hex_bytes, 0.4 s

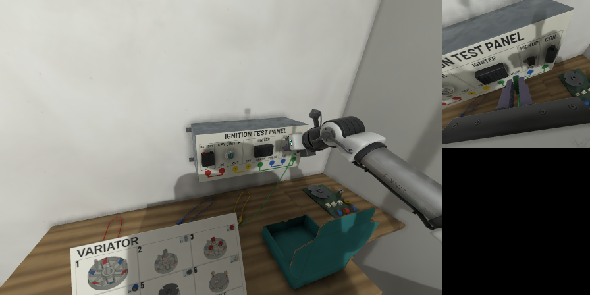R 265 233 521, -9 55 83, 99 -1 11, 12. Base. Camera 630, 0 41 91, 100 0 0

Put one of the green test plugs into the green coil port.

60EB2CA839637C9719FEE800800800
